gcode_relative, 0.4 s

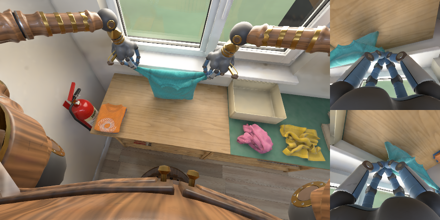R 701 -149 1172, 14 17 -98, 16 97 19, 4, tips 0 -12 180, 11 -1 180, -2 12 179, -11 -1 180. L 704 290 1171, 13 -17 -98, -40 89 -21, 2, tips 0 10 180, 12 -2 181, -1 -11 180, -8 0 182. Base. Camera 103 11 1808, 46 7 -88, 15 -99 0

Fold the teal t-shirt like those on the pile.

T1 G91 G1 X-7.9 Y-0.5 Z-17.7 A0.2 B1.5 C0.0 S0.0
T2 G91 G1 X-7.7 Y-0.4 Z-17.4 A-0.2 B1.1 C-0.1 S0.0
